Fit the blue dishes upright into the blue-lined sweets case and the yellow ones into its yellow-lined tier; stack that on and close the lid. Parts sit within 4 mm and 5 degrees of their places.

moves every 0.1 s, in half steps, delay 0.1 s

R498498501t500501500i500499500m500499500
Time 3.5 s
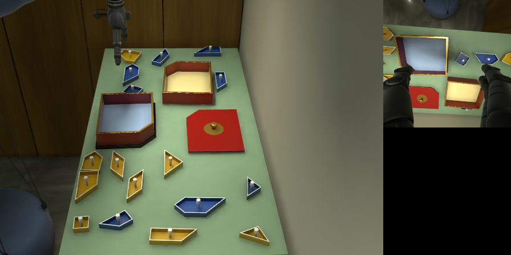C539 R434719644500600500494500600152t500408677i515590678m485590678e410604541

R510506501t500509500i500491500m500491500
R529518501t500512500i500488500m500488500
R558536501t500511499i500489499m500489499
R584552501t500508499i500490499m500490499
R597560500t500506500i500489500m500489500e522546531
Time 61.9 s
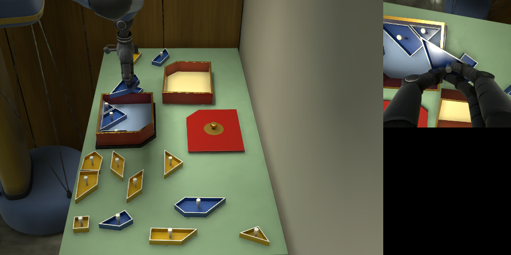C539 R439758646499600503490497599003t500487677i515517678m485508677e443626546

R505496381500528500500e370492386
R507496380500528500500e369490398
R506496383500526500500e372490413
R503496401500522500500
R502496428498516501500
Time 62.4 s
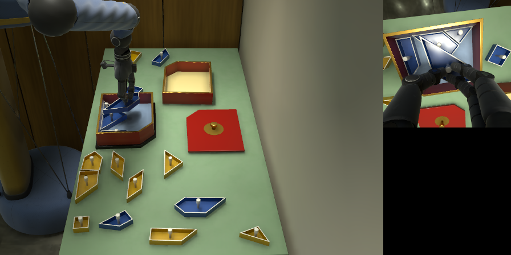C539 R441758613500600504515496599003t500487677i515517678m485508677e410624518

R502498463498508501500
R501498490
hold
R497496502
hold
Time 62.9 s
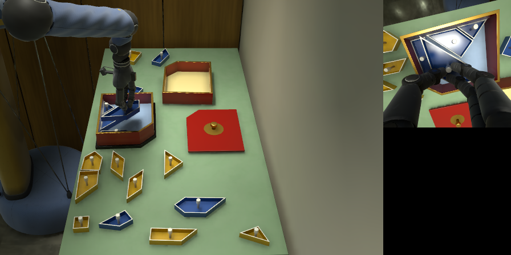C539 R442758603499600504522496597003t500487677i515517678m485508677e400624512

hold
hold
hold
R498494501
hold
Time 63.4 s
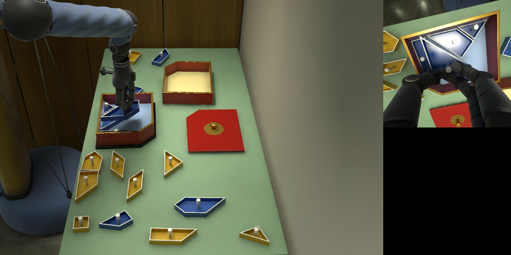C539 R442758603499600504522496597003t500487677i515517678m485508677e400624512

hold
hold
R498510501501502502500
R500524500499502503500
R498540501
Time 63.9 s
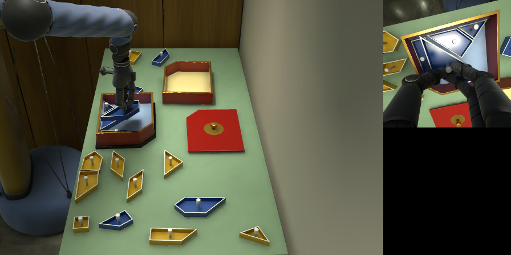C539 R442758602499600504523496597003t500487677i515517678m485508677e400624512

R498548501
R498546501500500500500
R497534502
R493524500e505504504
R492516498
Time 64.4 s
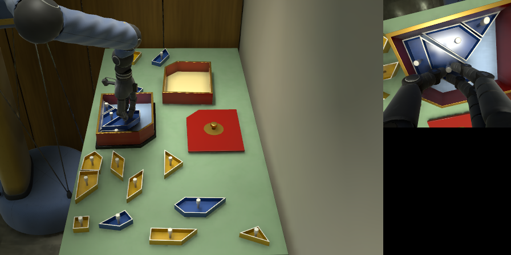C539 R442771602497600504523497597003t500487677i515517678m485508677e406628515

R490510499
R490506499
R493502500
R496502500
hold
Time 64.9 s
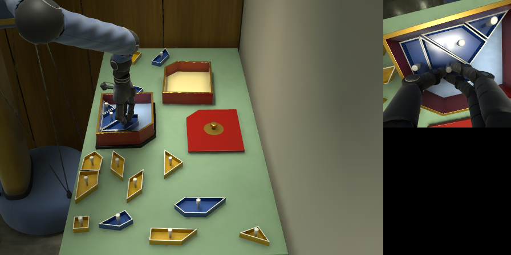C539 R440774601498600504523497597003t500487677i515517678m485508677e406628516

hold
Ri500495498
hold
Rt500502500i500496499
Rt500501500i500499500
Rt500499500i500501500m500501500
Rt500498500i500502500m500503500
R499498503t500496500i500504500m500504500
Rm500504500
Rt500496500i500502500m500505501
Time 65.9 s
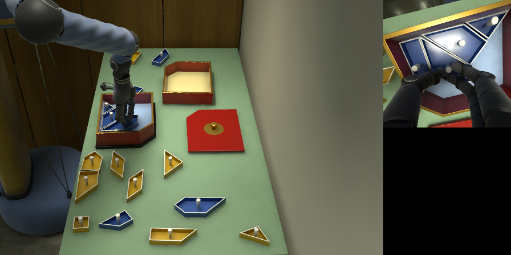C539 R440775601498600504523497597007t500485677i515519678m485511677e406628516

Ri500498500m500504501
Ri500497500m500504501
Ri500497500
hold
hold
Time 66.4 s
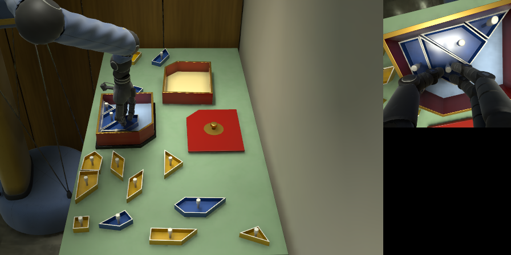C539 R440775602498600504523497597013t500481677i515518678m485516678e406628516

R497488502
R497476499
R505450492
R518432477
R545448443
R569478411497498499500
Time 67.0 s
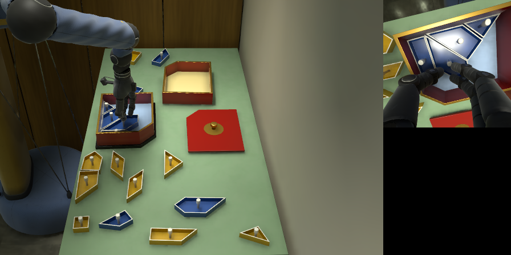C539 R442766599498600504523497597013t500481677i515518678m485517678e401626513

R584496394
R588500392497498499500e485490491
R584500394
R584496397498498497500
R582496394496496498500
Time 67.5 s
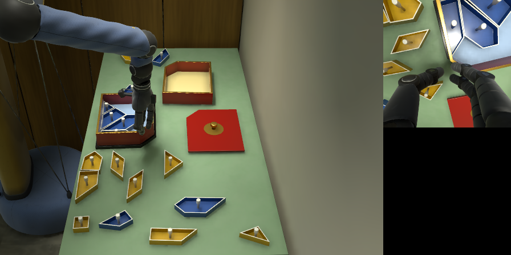C539 R464764573498600503522497598013t500481677i515518678m485517678e394624509

R582496394
R584498394
R586498396498498497500e541496516
R586498396
R586496393496498498500
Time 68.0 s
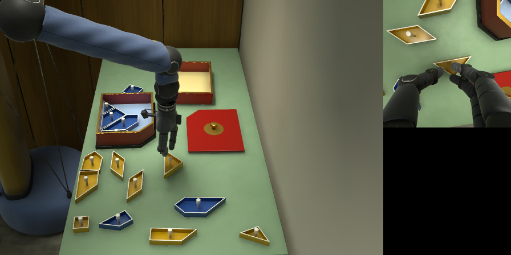C539 R487764544498600503519498598013t500481677i515518678m485517678e398623511

R582498394496498498500
R584496394495498496500e572504539
R584496394495498496500
R583496400
R564498419496498498500
